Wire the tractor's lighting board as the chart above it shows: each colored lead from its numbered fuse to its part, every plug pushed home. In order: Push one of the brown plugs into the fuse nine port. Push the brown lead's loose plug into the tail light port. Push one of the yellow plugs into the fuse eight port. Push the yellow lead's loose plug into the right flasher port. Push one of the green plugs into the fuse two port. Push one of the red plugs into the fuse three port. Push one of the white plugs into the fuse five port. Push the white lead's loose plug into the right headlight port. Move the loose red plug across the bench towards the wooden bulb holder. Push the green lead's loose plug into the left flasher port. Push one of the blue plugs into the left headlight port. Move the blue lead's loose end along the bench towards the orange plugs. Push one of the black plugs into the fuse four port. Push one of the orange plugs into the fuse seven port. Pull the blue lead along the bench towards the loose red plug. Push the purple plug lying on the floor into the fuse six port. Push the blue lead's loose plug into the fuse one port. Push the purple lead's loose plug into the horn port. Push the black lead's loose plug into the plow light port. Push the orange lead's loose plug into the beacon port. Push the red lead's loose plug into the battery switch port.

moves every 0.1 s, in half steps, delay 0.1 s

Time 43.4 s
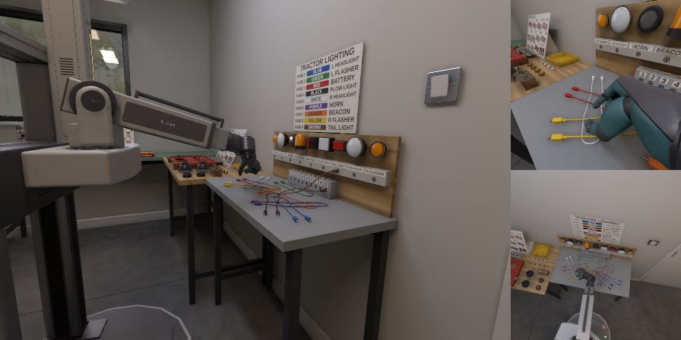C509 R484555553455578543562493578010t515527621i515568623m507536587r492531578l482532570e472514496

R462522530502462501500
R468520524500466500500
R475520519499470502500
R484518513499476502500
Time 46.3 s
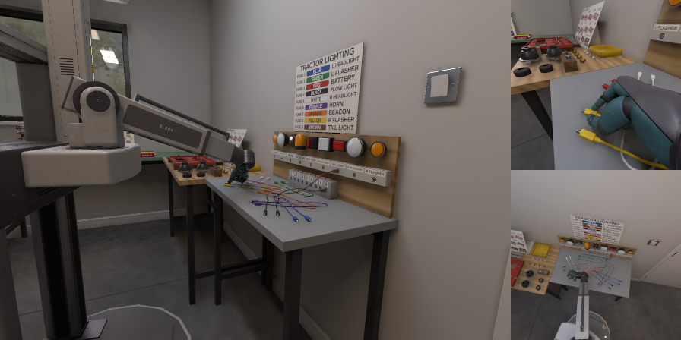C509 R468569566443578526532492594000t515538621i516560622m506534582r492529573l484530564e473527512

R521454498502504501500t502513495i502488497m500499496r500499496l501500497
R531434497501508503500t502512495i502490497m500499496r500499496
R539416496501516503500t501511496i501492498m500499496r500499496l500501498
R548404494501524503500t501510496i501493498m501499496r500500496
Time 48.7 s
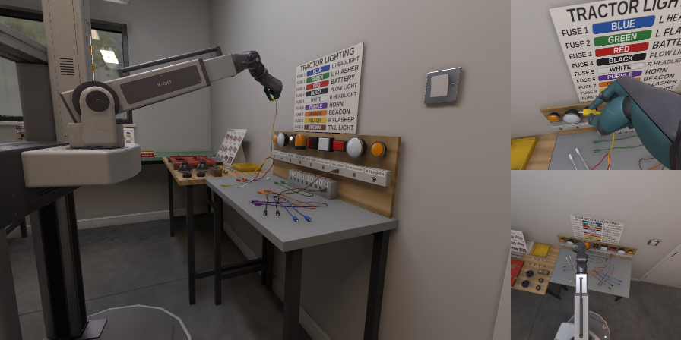C509 R520460563500572570600499502000t514538622i521558622m507533570r492529564l483531556e475434511

R513388499502512501500t506515494i499488496
R511386498502512501500t505514494i500491497
R509386497502510501500t502513495i500494498
R508390498500506500500t501512496i501495499
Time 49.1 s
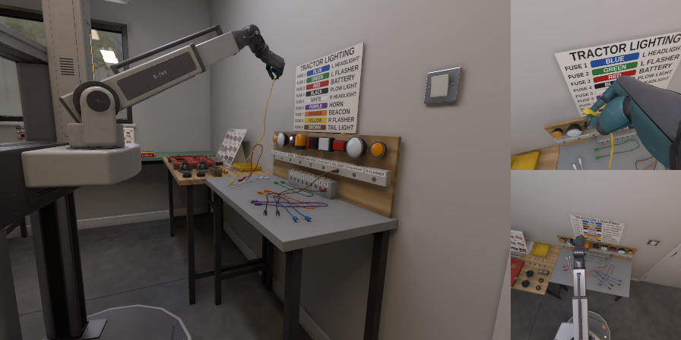C509 R522439563504571570600500494000t518537623i516558621m507533570r492529564l483531556e475418514

R506404499500504500500i501494498
R504422498t501515494i501490497
R504442498t501516493i502485496
R504460498t502522489i504478492
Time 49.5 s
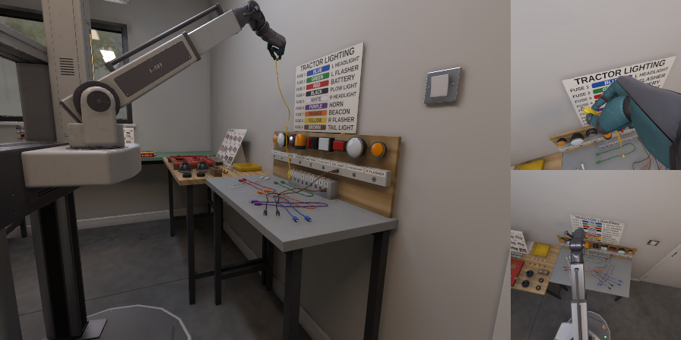C509 R523417563507571570599500490000t518539622i516561622m507533570r492529564l483531556e476397516

R503480499t501518492i503480494
Rt501513495i502485496
Rt501511495i501486496
R502500497t501511495i501490497
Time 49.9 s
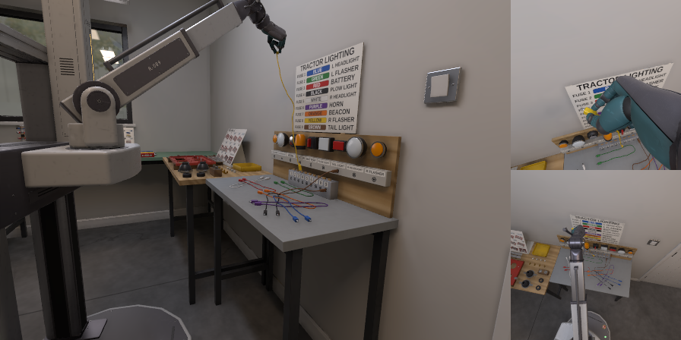C509 R523413564507571570599500490000t517538622i516560622m507533570r492529564l483531556e477395516

Rt501511496i501492498
Ri501494499
Rt501511496
R505500496t501510496
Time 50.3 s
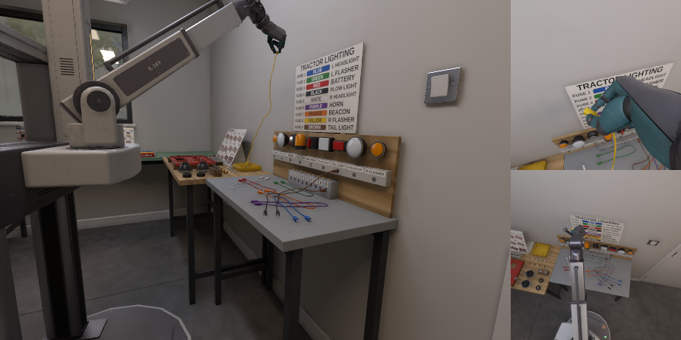C509 R523413564507571570599500490000t517537622i516559622m507533570r492529564l483531556e477395516

Rm500500501l501500502
hold
hold
hold
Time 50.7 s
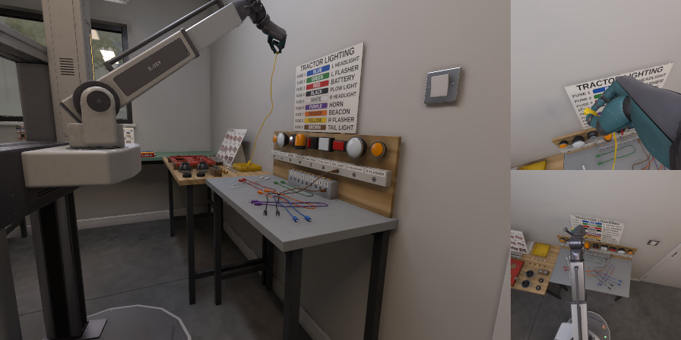C509 R523413563507571570600500490000t517537622i516560622m507533571r492529564l483531557e477395516

Rt501510496i501493498l500500501
Rm500500499
Ri501491498
Rt501513495i502487496
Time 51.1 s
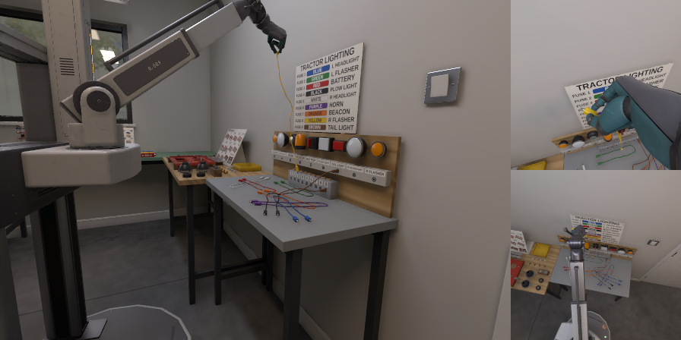C509 R523413563507571570599500490000t517538622i516561622m507533571r492529564l483531557e477395516

Rt501516494i503483495l501500500
Rt501515494i503484495
R503500495t501516494
R504500491500502500500t501515494
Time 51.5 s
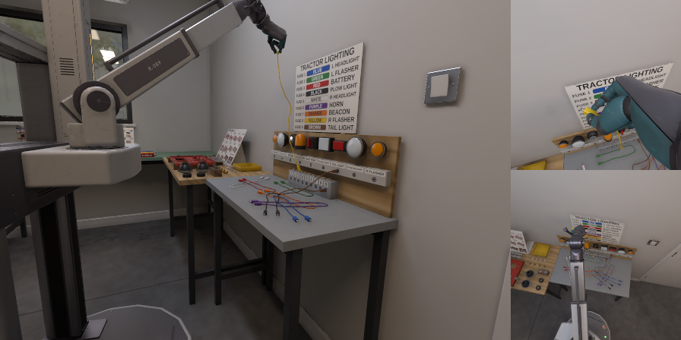C509 R523413563507571570599500490000t517539622i517560622m507533570r492529564l483531557e477395516

R509500484500504500500
R512500476499506502500i501486496
R515502471499508502500
R517502465499510502500
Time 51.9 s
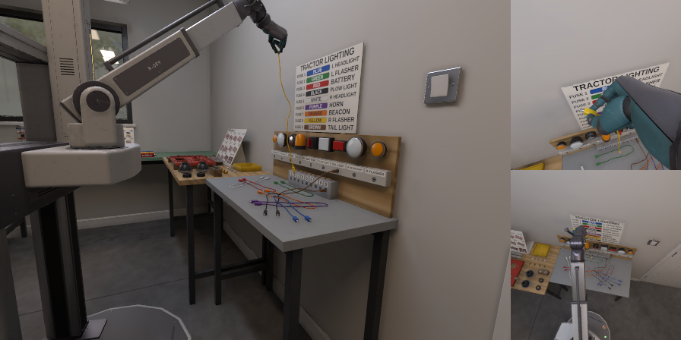C509 R525413560509571569599501487000t516539622i516560622m507533570r492529564l483531557e477395513

R521504459500512500500t502513495i502487497
R523504453500514500500t502512495i502488497
R525506447497518501500t502511495i502490497
R528506439496520502500t502511496i501491498
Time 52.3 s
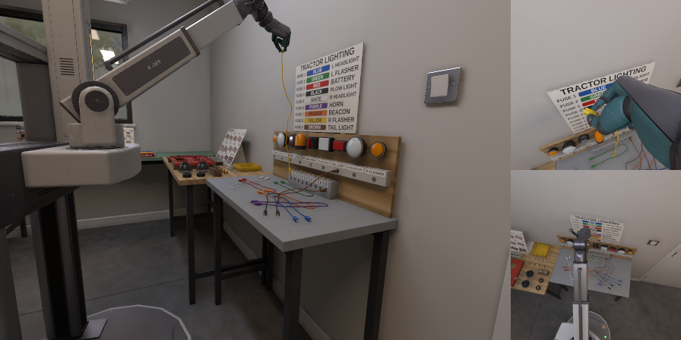C509 R528414553514571569598501479000t516538622i516560622m507533570r492529564l483531557e478396509

R531506434498520503500
R536506427499522502500
R538508421497526501500
R541508414496528502500t502513495i502490497
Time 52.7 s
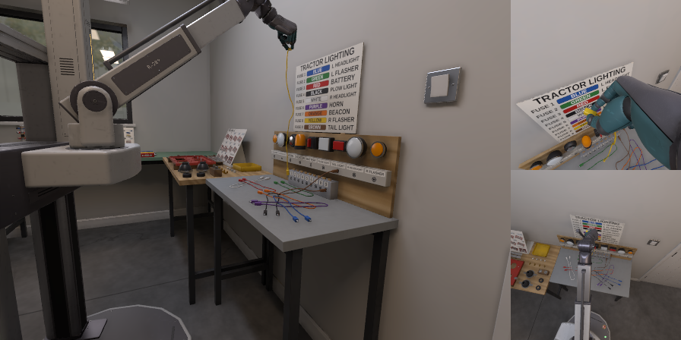C509 R536415537524573564593502462000t516537622i516560622m507533570r492529564l483531557e481396501

R542510412496528502500t502515494i502488497
R543510410496528502500t502516493i502486496
R543510410496528502500t502521490i503479493
R543512410496530502500t503523489i504477492
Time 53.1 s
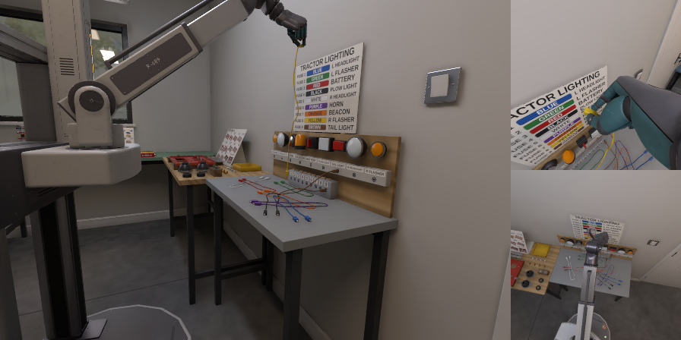C509 R544417521534574557585502447000t516538622i516560622m507533570r492529564l483531557e485397495

R544512409496530502500t503522489i504478492
R544512412496528502500t503521490i504480493
R543514413497528501500t502520491i503481494
R540516418497528501500t502519491
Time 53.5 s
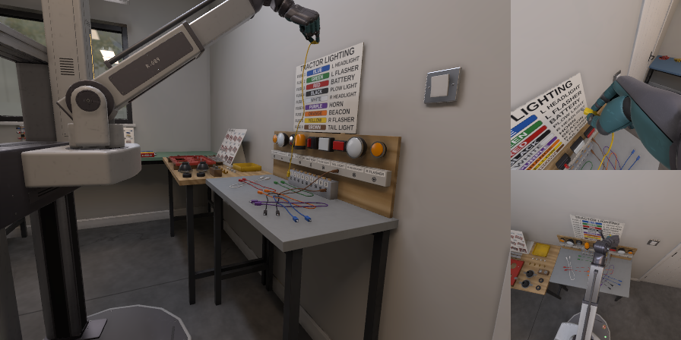C509 R554420499545576546570502429000t516539622i519560622m507533570r492529564l483531557e493399485

R538516424496526502500t503519491i500479492
R535516432496522502500i503482494
R531516438497520501500t504518492i503484495
R527516443497518501500t503520491i503482494
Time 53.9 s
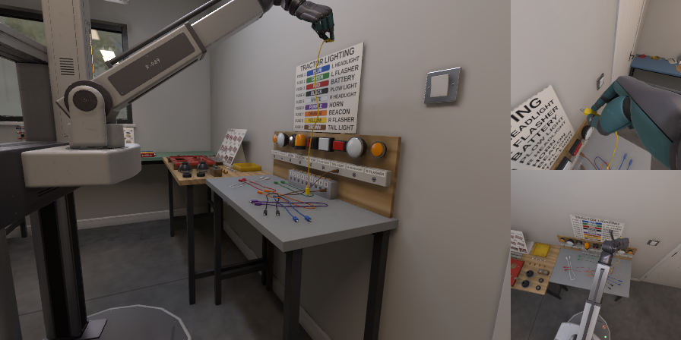C509 R561423485551577537558501419000t516538622i516559622m507533570r492529564l483531557e499401480

R525518449497516501500t503518492i503483495
R522518457499516502500t502512495i502489497
R519520462499514502500t502510497i501491498
R516520467497510501500t502510497i501493498
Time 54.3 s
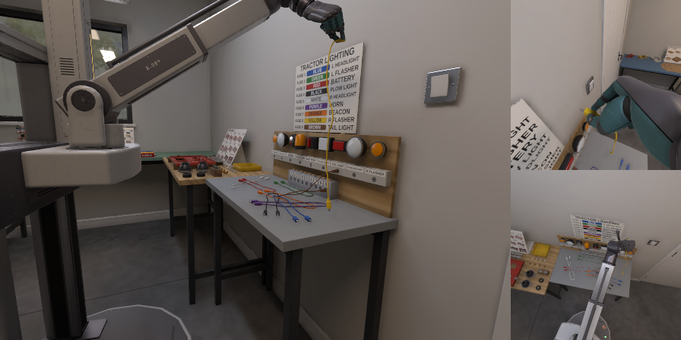C509 R567427473555578529546501411000t516538622i517560622m507533570r492529564l483531557e505404475

R513522475497508501500
R510522482500506500500t501509496
R499524494500504500500t501511495i501489497
R479530510t502515494i502484496
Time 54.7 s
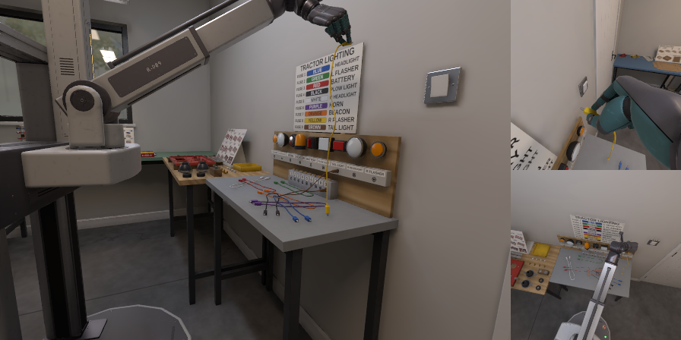C509 R569431469556579526542500409000t516539622i517561622m507533570r492529564l483531557e507407474

R459542527t502516493i502483495
R443556540
R435564545t502514494i502486496
R435570545
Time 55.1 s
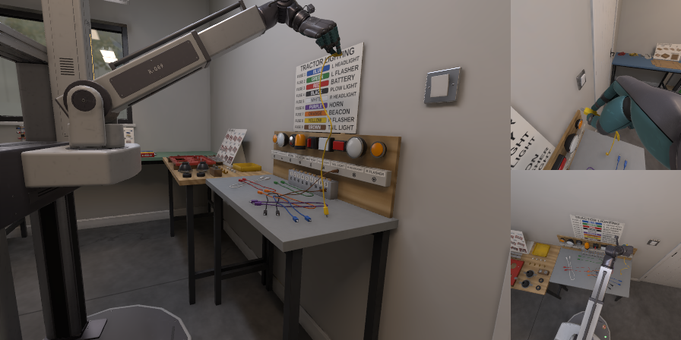C509 R561440474557578525541499409000t516539622i516560622m507533570r492529564l483531557e499416478

R438576544t502516493i503485495
R441578542t502517493i503483495
R444580539t502519492i503481494
R447582538t503524488i504475490
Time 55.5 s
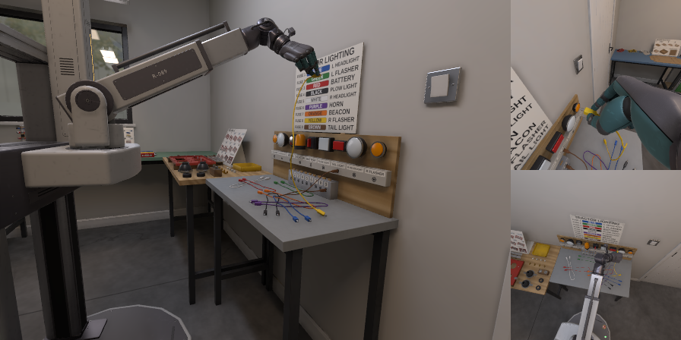C509 R547456483557578525541499409000t516539622i517560622m507533570r492529564l483531557e485430486

R452586537
R456590535t503522489i504478492
R460592533i504479493
R466594532502500501500t503525488i504476491
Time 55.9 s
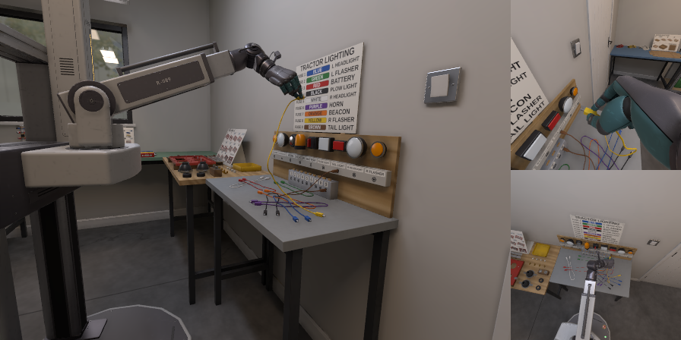C509 R535477492557578525541499409000t516539622i516560622m507533570r492529564l483531557e471451493

R472598529t503523488
R479600527t504521490i498478491
R485602526t506519492i500481493
R494602523t506517493i499482494
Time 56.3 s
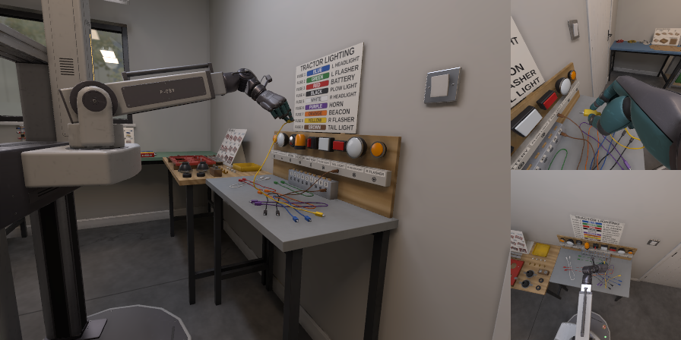C509 R530495498557578525541499409000t514539621i520559622m507533570r492529564l483531557e467464496

R502602521t507518492
R511604520t507519491i501481493
R519604518t505518492i503485495
R529600518t502517493i502487496
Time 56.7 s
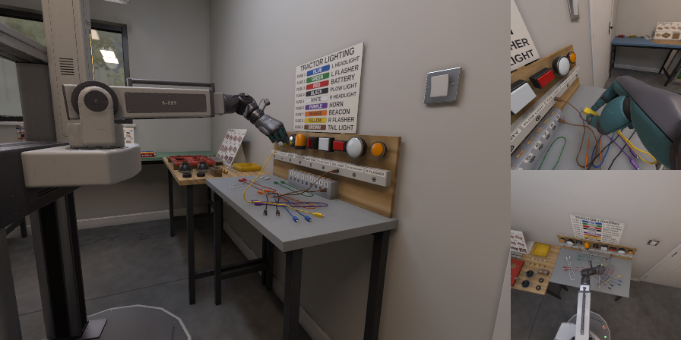C509 R529517503557578525541499409000t518538622i516559622m507533570r492529564l483531557e467482500

R539596517t501519492i502484495
R547594516t502526487i504475491
R556590517t502526486i505473489
R563584517t502524487i505475490
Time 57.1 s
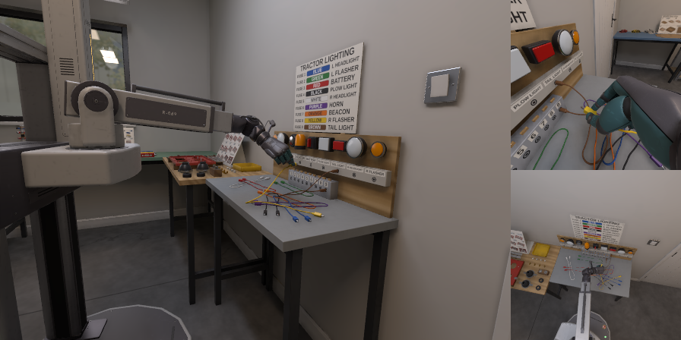C509 R537538507557578525541499409000t518539622i516560622m507533570r492529564l483531557e474499505

R568576518t501522489i504478492
R571566520501498498500t501520491i504479493
R558550518t501523489i504476491
R530524509
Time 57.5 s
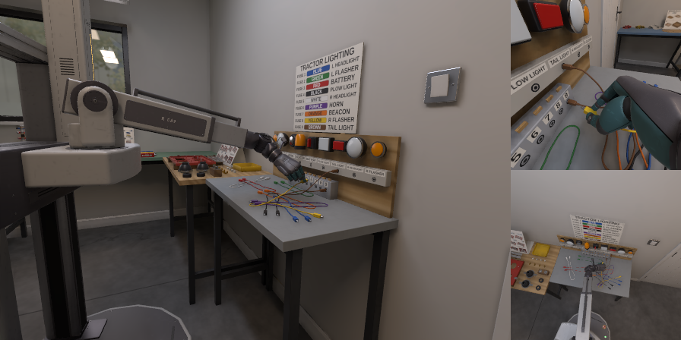C509 R553556513557578526541499409000t518539622i521560622m507533570r492529564l483531557e491516511

Rt503520490i498477491
Rt505517492i499481493
Rt505510496i497489496m500500499
Rt505508497i496492497
